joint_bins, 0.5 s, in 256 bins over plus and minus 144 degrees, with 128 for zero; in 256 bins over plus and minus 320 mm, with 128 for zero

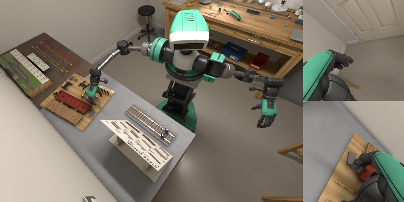R joints 54 83 -43 89 83 -55 4, 546 -503 918, 0 0 -100, 100 1 0, 68, tips 15 5 124, 24 88 125, 6 88 125, -10 40 66, -21 40 59. L joints 136 138 -84 131 79 -95 12, 240 539 1029, 0 0 -100, -90 -43 1, 96, tips 15 12 123, 21 -106 124, 4 -106 125, -13 -107 122, -28 -104 102. Torso joints 211. Base. Camera 859 216 1826, -46 -31 -84, -48 87 -5

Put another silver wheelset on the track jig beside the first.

128 128 128 128 128 128 128 180 128 128 128 128 128 128 128 128 128 128 128 128 128 128 128 128 128 128 128 128 128 128 255 128 128 128 128 128 128 128 128 128 128 128 128 128 128 128 128 125 109 128
